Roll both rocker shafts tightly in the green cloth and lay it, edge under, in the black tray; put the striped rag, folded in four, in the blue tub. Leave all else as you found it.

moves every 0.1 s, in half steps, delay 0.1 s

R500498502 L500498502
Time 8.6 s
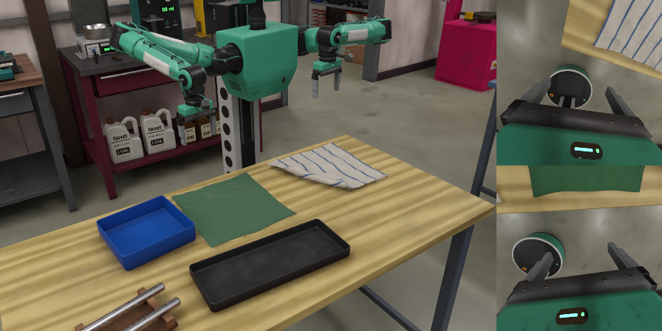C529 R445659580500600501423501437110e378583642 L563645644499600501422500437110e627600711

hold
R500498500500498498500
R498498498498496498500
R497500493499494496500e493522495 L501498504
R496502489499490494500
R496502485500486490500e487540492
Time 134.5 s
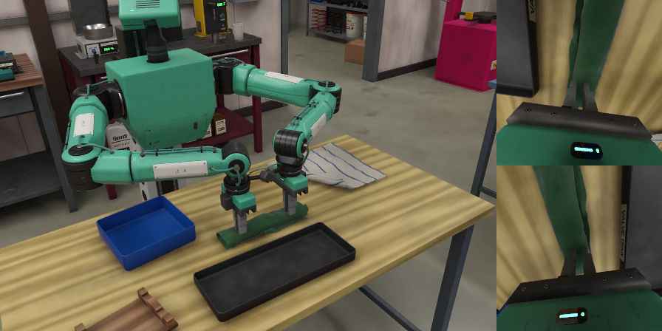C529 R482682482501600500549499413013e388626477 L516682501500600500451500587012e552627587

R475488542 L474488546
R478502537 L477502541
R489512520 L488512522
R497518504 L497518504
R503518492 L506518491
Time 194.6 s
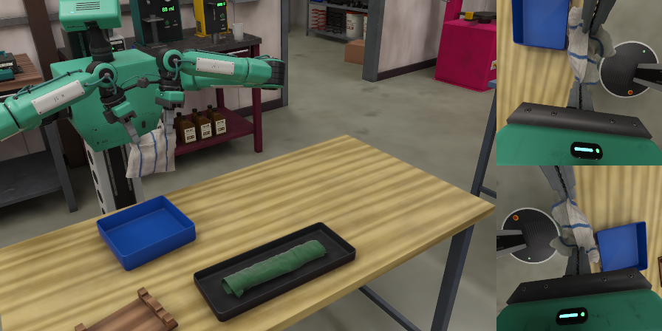C529 R400639533527596503558487419002e310605475 L420639547488596475443514581002e499612607

B490451506
B491455505
B492460505
B493466504
B494472503
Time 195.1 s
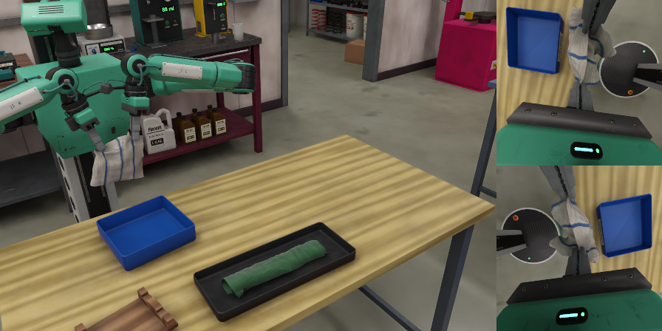C529 R378639523527596504559487420002e291605464 L398639538489596475441514580002e478612600

B495478503
B496484502
B498491501
hold
hold
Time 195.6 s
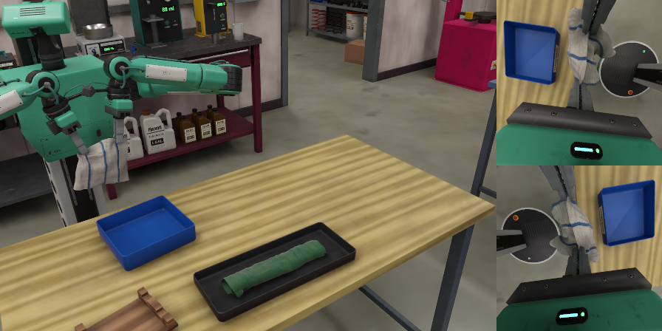C529 R370639520527596504560486421002e285605461 L390639535489596475441514579002e471612598

hold
hold
hold
hold
hold
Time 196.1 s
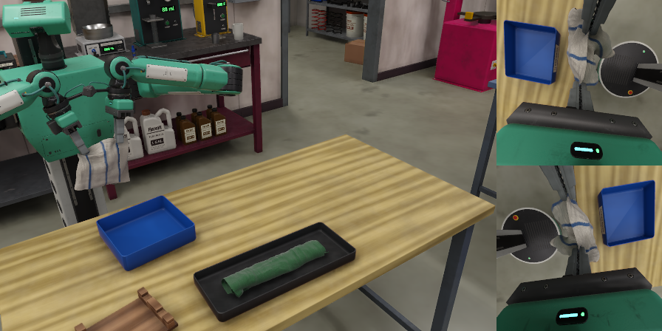C529 R371639520527596504560487421002e285605461 L390639535489596475441514579002e471612598

hold
hold
hold
hold
hold
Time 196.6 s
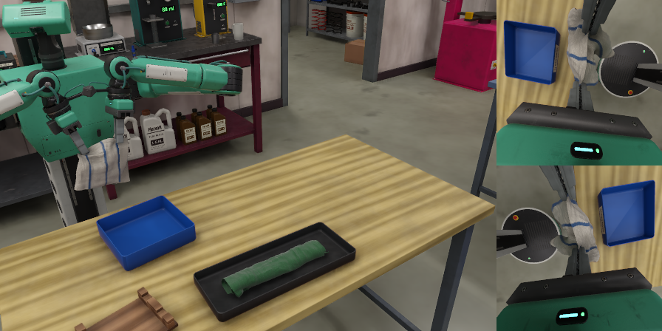C529 R371639520527596504560487421002e285605461 L390639535489596475441514579002e471612598

hold
hold
hold
R507520493 L509520493
R519542483 L519542483500498500500
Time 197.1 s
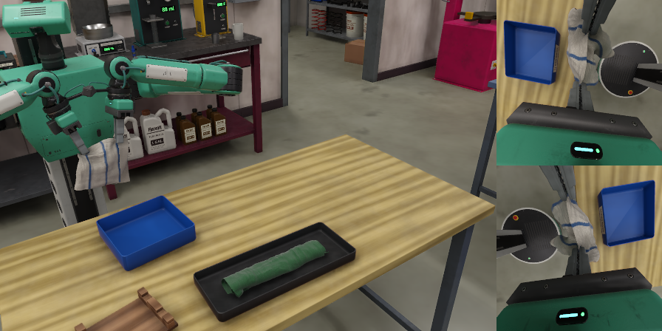C529 R371639520527596504560486421002e285606461 L391639535489596475441514579002e471613598

R532554467500498500500 L532554469
R540554454 L540554456500498500500
R546542443498500498500 L548540445498498500500
R549528435496500497500 L553526436496498497500
R552516430494500497500e512512500 L554514430495500495500
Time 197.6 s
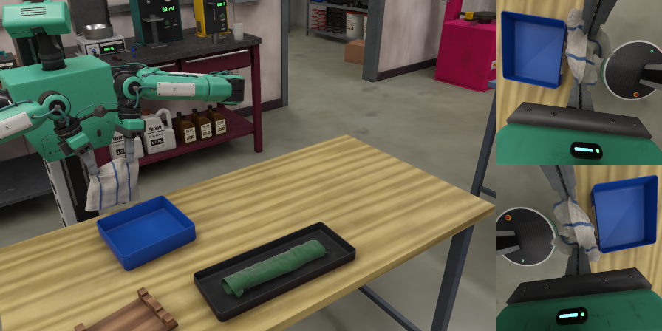C529 R381652508527596505560487421002e287616460 L401652523489596475440513579002e472622599

R552512428494500497500e514508500 L554512430495500495500
R552514430495500495500e516512501 L554514432494498497500
R552520433495500495500e518516501 L552520433494498497500
R549526435495500495500e520520501 L549526437495500495500
R547532437494500497500e524522502 L549532439495500495500
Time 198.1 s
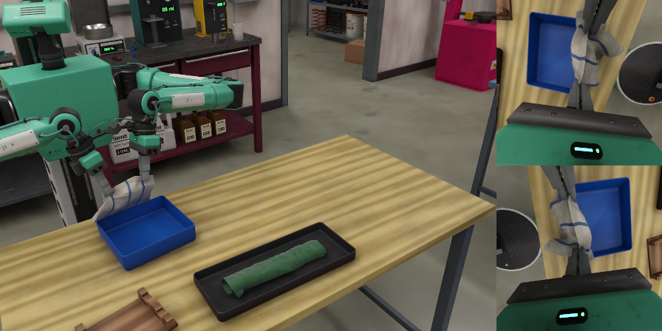C529 R396658489530595501560482422002e292619461 L415658504492596472440518578002e470625596

R542536442494500497500e524520502 L544536444
R537542449e520520503 L539540450
R534542455 L534540455
R529544460 L529544462
R521544469 L523544471e492518489
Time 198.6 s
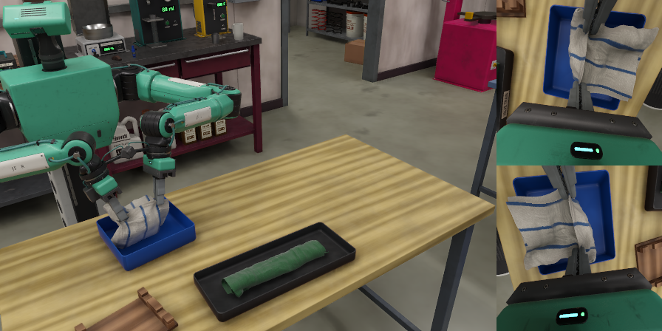C529 R407670475531595499560480423002e298625462 L426670490493595470440520578002e468631591

R516540478 L517540481e493514491
R510538486 L512538486
R506540489 L508538489
R506538489 L508536491
R506534491 L505532493
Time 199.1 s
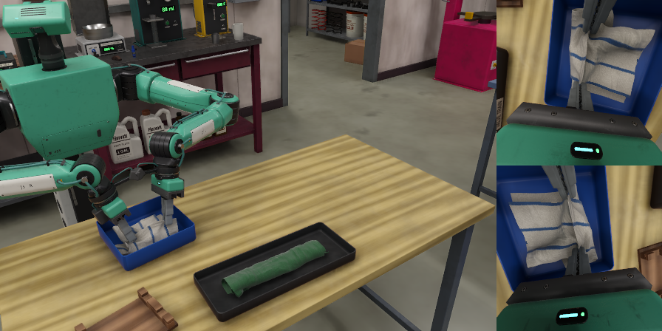C529 R411681470531595499560480423002e300631462 L430682485493595470440520578002e466636589

R503518496 L505518497
hold
hold
hold
hold
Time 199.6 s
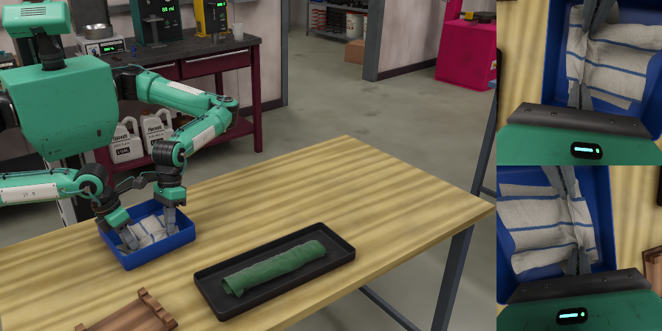C529 R411685469531595499560479423002e301632463 L431685484493595470440520578002e466637589

R497476504502502502500 L497476504502500500500
R495452507506502503500 L495450507504500503500
R492432509507500505500 L494430511507500505500
R490422511507500507500 L492420513509500508500
R490418513509500508500e512458502 L490418513509500508500e498456488
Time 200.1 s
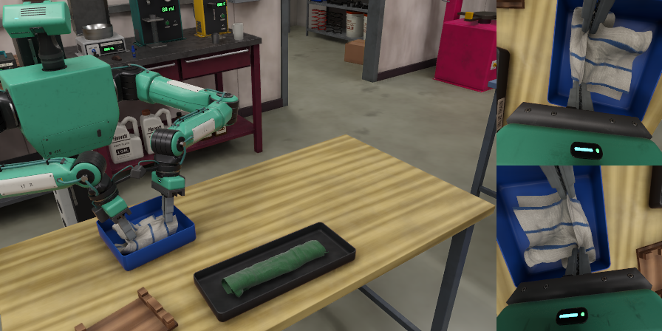C529 R410673470528596504560485422002e302626463 L430673486489596474440514579002e466632588

R488416514511500508500e512458500 L487416516509498508500
R482414523513500510500 L482414523513498510500
R475412530516500513500 L477412531518500513500
R467412539522500516500 L469412540522500516500
R462416548523498518500e507462505 L464418549522500516500
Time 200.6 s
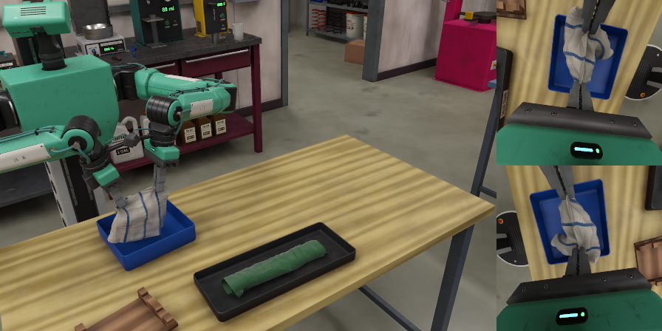C529 R405650477518597517561503421002e304616463 L425650492479597487439497579002e465620585

R453436563521498518500 L453436563522500516500
R443456576521500518500 L443456576522500516500
R438478581520500515500 L438480579520500515500e508502513
R436496583520500515500 L436496581520500515500e513510522
R436504583520500515500 L438504583520502515500e513520522
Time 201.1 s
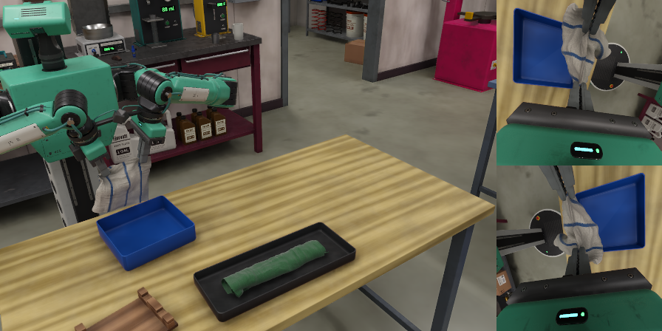C529 R391641496504594535559526423002e299614462 L410641511466594505441474576002e467619588

R440510579518500513500 L440510579518502515500e511524520
R456526560514498510500 L456528560514500512500
R472542536513498510500 L472544536513500508500
R485548518509500508500 L487550518509500506500
R492544509507500505500 L492544509505500505500
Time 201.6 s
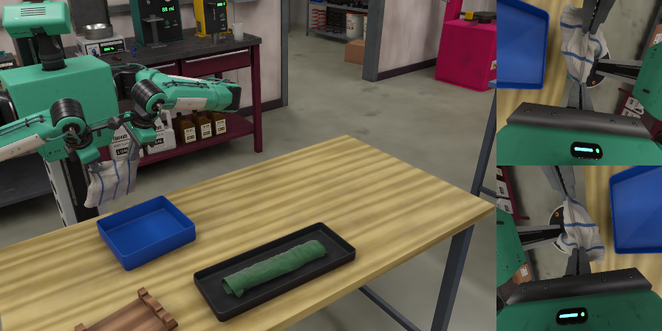C529 R381649509495589546556540427002e295621461 L401649524457589516444460572002e469626592

R495526505 L495524505504500503500
L497506504
hold
hold
hold
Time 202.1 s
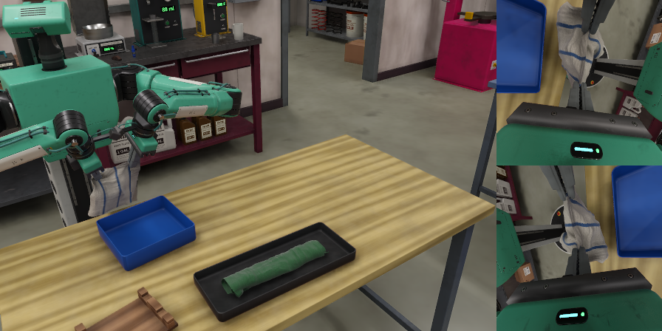C529 R380652509494588547556542428002e295623461 L400652524456588518444458572002e469629593

hold
hold
L500498502
hold
hold
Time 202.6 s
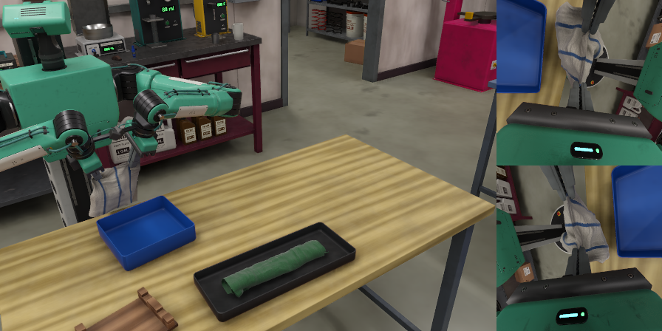C529 R381652509494588547556542428002e295623461 L400652524456588518444458572002e469629593

hold
hold
hold
R502476498493500495500e500478500 L502476498493500495500
R508452491484500489500 L508452491484500489500
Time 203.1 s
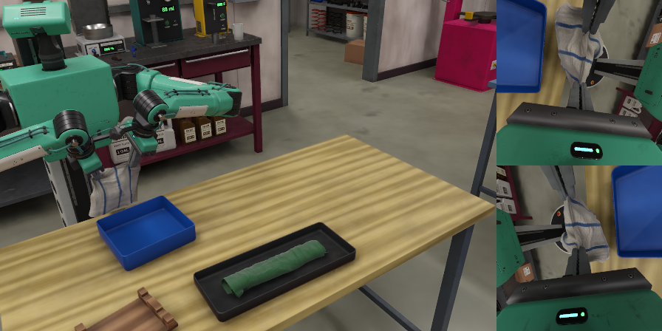C529 R381651509496589546556540428002e295621461 L401651524457589516444460573002e469627593

R518442477476500484500 L520442475478500484500
R533450457475500482500 L535450457475500480500
R552466430475500480500 L554466432473500479500
R563484415475502480500e517482505 L565484415473500479500
R570494408473502479500e521482506 L570492408473500479500e487482482
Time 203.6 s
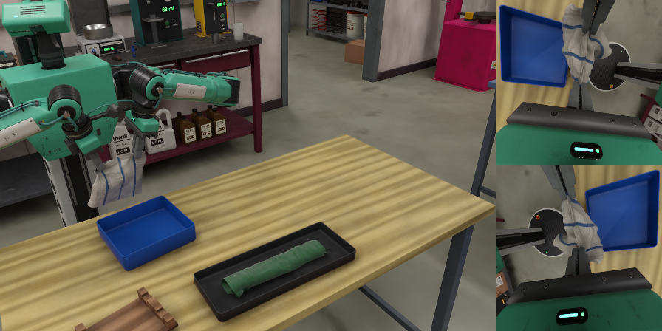C529 R392640494512596525561513421002e297612462 L412640509473596495440487579002e468618590

R570494406471500479500e525486506 L572494408473500479500e487482482
R568494408473500479500e529494507 L572494410473500479500
R568494408475500482500e531498507 L570496410475498480500
R568500406475500482500e531496509 L572500408477498482500
R570504408477502482500 L572502408477500482500
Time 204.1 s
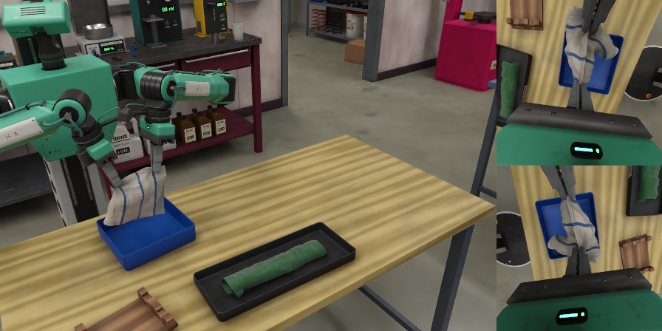C529 R412640469529596503561484422002e305609464 L431640484490596473440516578002e464615584

R568502408479502482500 L570502410477500482500
R565502411478500484500 L569500414479500482500
R555514424478500486500 L559512427480500485500e482504473
R542526440482502487500 L546524443482498487500
R529536460486502490500 L531536462486498490500
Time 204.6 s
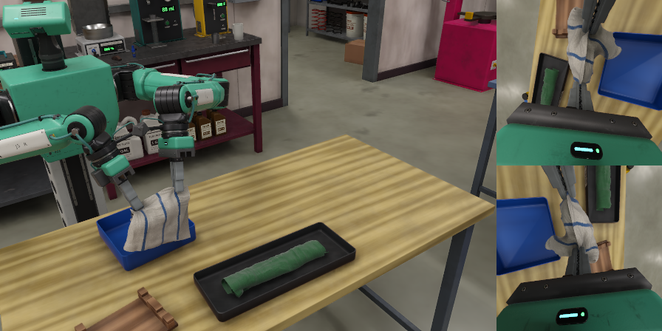C529 R428643448541590486557463427002e314612467 L448643463503590457443537574002e459616576

R514540478489500492500 L515540482491500492500
R503524492 L505526495495500495500
hold
R496500501
L499500504
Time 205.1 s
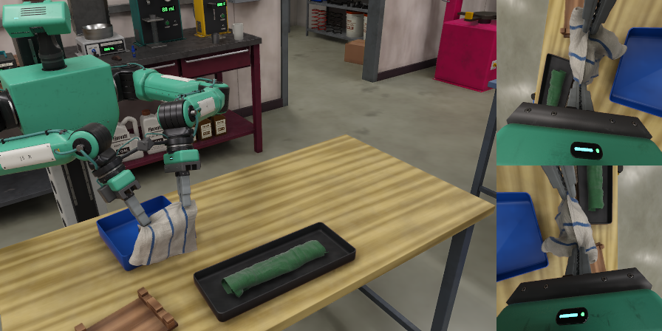C529 R430648445544588482556458429002e314615466 L450648460506588453445543572002e460619577

hold
hold
hold
hold
hold
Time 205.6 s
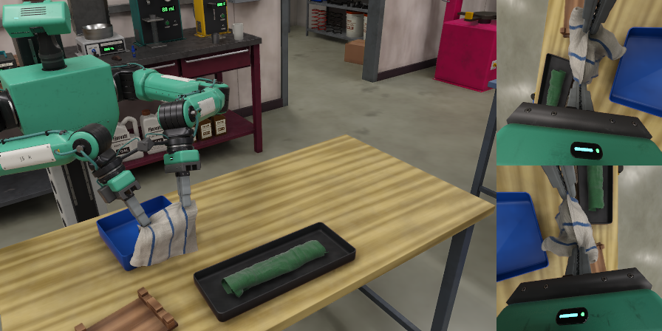C529 R430649445544588482556458428002e314615466 L450648460506588453445542572002e460619577

hold
hold
hold
hold
R507512497495502495500 L508512499494500497500
R513526494489502492500 L517526497489500492500
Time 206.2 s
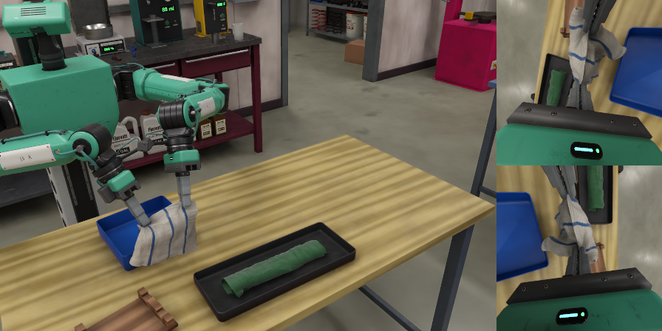C529 R431650445545587481555456429002e314616466 L450649460507587452445544571002e460620577

R511536498489500492500e500516498 L516536501489500492500
R501536506493500495500 L505536509493500495500
R484528522 L488530524
R472520536 L476520537498500498500
R464512545498500500500 L466510547e517508529
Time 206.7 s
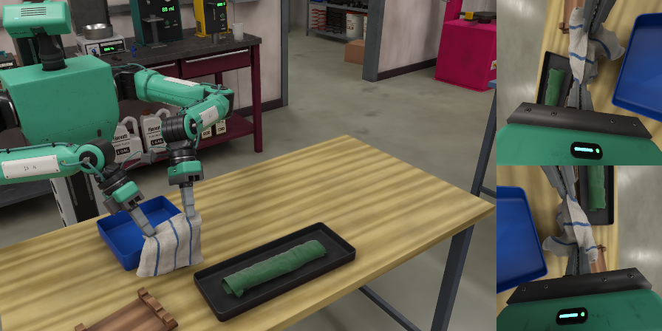C529 R430658448549584477553450431002e310620465 L450658463510584447447550569002e464626583

R460508548 L463508553e517502529
R459510552 L463510553
R459514552502500502500 L463514553502500500500
R459522552504500503500 L461520552504500503500
R459528550506500503500 L461524552506500503500
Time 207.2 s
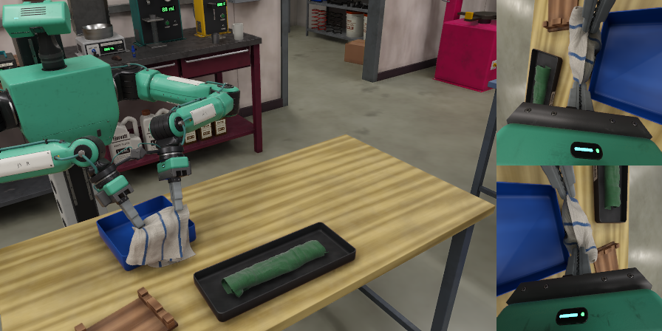C529 R420662461548585477553451431002e300622462 L439662476509585448447549569002e468628591

R462532548505500505500 L463530551506500503500
R464534545505500505500e486512498 L466534547505500505500
R467538543507500505500e484512497 L469538543507500505500
R467540541507500505500 L469540541507500505500
R468540537505500505500 L471540540506500503500
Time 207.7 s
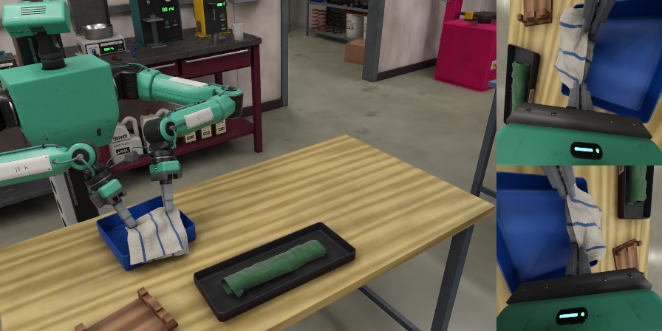C529 R411671473545588482555457428002e295625461 L431671488506588452445543572002e470632597

R469538538505500505500 L473534538506500503500
R471536538505500505500 L474534536505500505500e504512513
R474534534507500505500 L474534536507500505500
R474532532511500510500 L474530534511500508500
R474528532516500513500 L476526533516500513500
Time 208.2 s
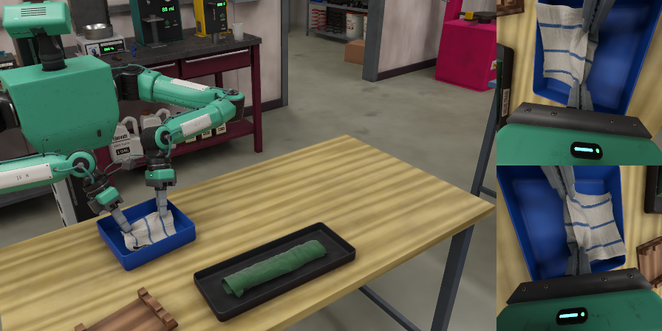C529 R404681482540591488557465426002e292630461 L424681497501591458443535574002e471636600

R475526530518500515500 L479524531520500513500
R477520527518500513500e502502500 L479522527518500513500
R485512518511500508500e502500500 L487512518
L495502507504500503500
hold
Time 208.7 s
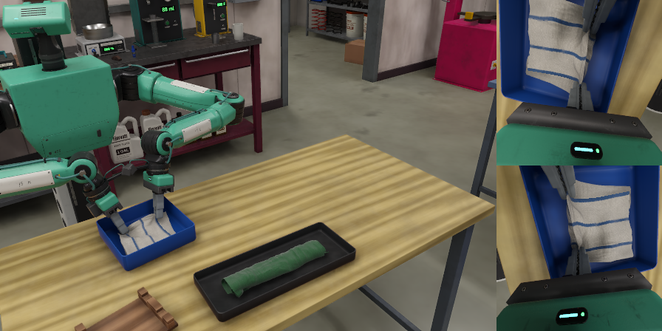C529 R400685487532595498560478423002e292631461 L420685502493595469440521577002e471638600

hold
R498500502502500502510 L497498504500500500510
R495498505502500502513 L497498508502500500513
R492498509505500505500 L494498509507500505500
R492498513513500510500 L490498511513500510500
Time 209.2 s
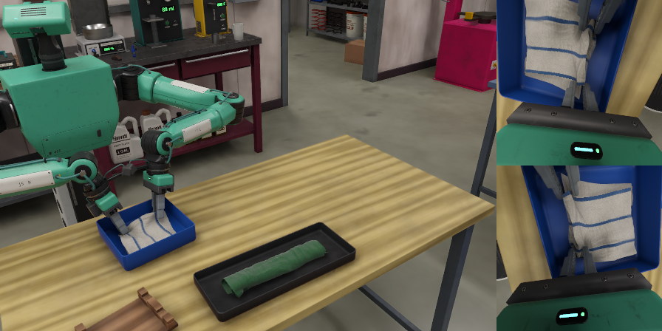C529 R399685488530595500560481422015e293631461 L419685503492595471440518578015e471638600

R490498514522500516500 L488498514520500515500
R487494516525500518500 L487494518525500518500
R490478514520500515500 L490476513520500515500
R495458507511500508500 L495456505511500508500
R498432500502500500500 L502432502502500500500
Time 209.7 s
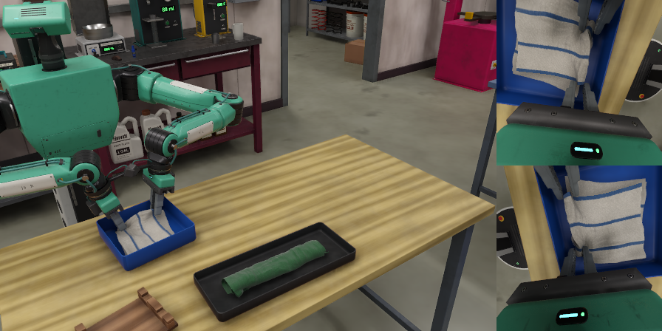C529 R397681491518597517561503421015e296630462 L417681506479597488439497579015e469636596

R495418493494500497526 L505418505494500497526e506456501
R471420493491500494500 L514420527491500494500
R442430495491500492540 L521432554491500492540
R428438494491500492526 L523440567491500492528
R428442494491500494517 L523442569491500492523
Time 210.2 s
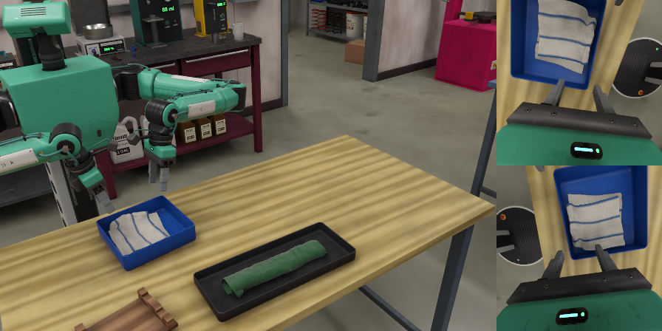C529 R387661489523597510561494421067e285621460 L421661515484597481439506579067e474627606

R440452496492500497500e439474498 L519454558495500495500
R458466499496500497500e459476501 L516466541496500497500
R478484498e476492500 L509482522
R492496499500500500500
hold
